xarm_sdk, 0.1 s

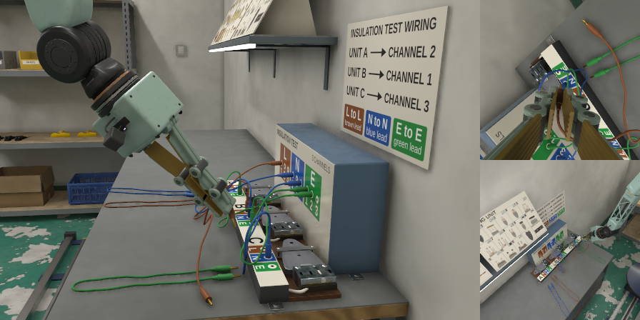R 682 438 155, 66 -1 -75, -55 67 -49, 10. Base. Camera 618 -262 404, 14 96 -24, 99 -14 1
arm.set_servo_cartesian([682.5, 437.7, 155.0, -146.9, 25.9, -124.8])
arm.set_gripper_position(49)
base.move(0.0, 0.0, 0.0)

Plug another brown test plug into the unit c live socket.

arm.set_servo_cartesian([703.1, 462.0, 162.9, -160.9, 35.4, -149.3])
arm.set_gripper_position(2)
